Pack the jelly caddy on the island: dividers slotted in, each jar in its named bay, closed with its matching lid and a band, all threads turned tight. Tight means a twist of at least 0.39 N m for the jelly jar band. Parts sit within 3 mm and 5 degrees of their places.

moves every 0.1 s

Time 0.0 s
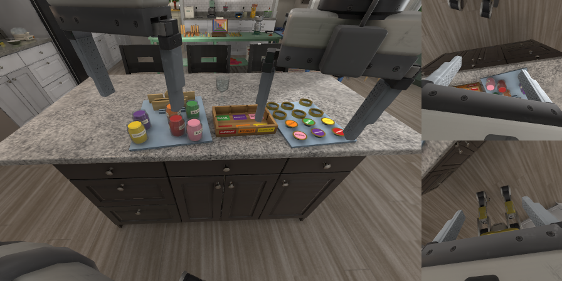C543 R533537296500600500594500465110e594493259 L475529302500600500406500535110e406480282 E520542

hold
B505500499
B517500497
B532500494
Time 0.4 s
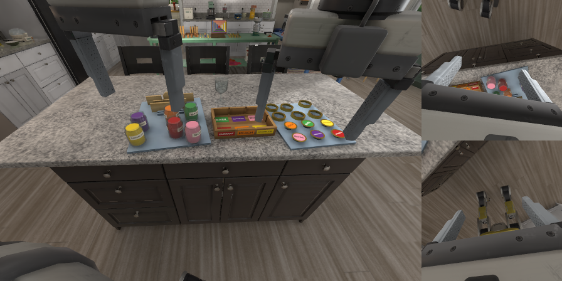C543 R533537296500600500594500465110e594493258 L475529302500600500406500535110e405480281 E520542

B545500491
B554499489
B556499489
B553500490
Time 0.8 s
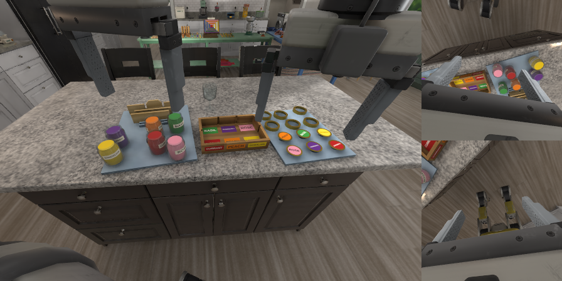C543 R533537296500600500594500465110e593493257 L475529302500600500406500535110e404480278 E520542

B544500492
B531500494
B515500497
B508500506
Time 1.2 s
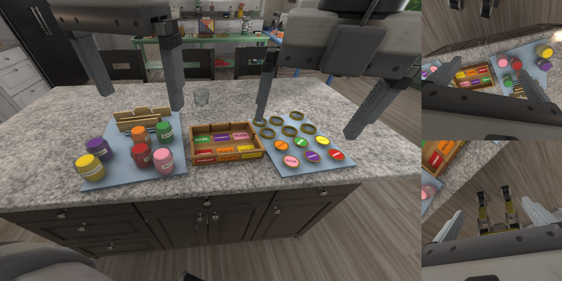C543 R533537296500600500594500465110e594493259 L475529302500600500406500535110e405480281 E520542

B514500523
B528501541
B540502553
R499501503 L499501502 B544502558
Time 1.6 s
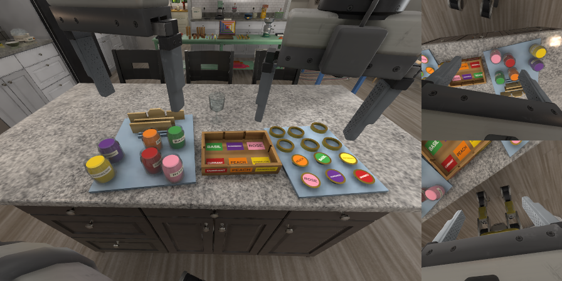C543 R533537296500600500594500465110e594493259 L475529302500600500406500535110e405480282 E520542

B541502554
B531501542
B517500524
R501499498 L501499498
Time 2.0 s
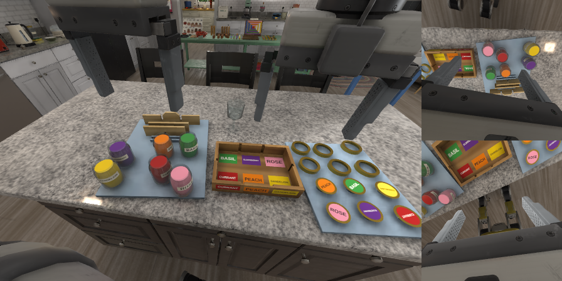C543 R532537296500600500594500465110e594493259 L474529301500600500406500535110e405480281 E520542

R501499497 L501499498
hold
hold
hold
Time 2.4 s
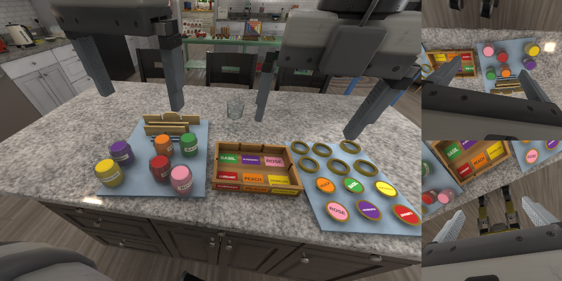C543 R533537296500600500594500465110e594493259 L475529302500600500406500535110e406480282 E520542

hold
R507501498
R517503495
R531505491
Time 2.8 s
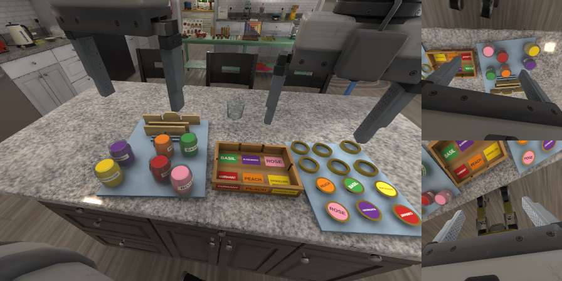C543 R538538294500600500594500465110e597494257 L475529302500600500406500535110e406480282 E520542

R541506487
R547507485e534513468
R550508485
R551508485
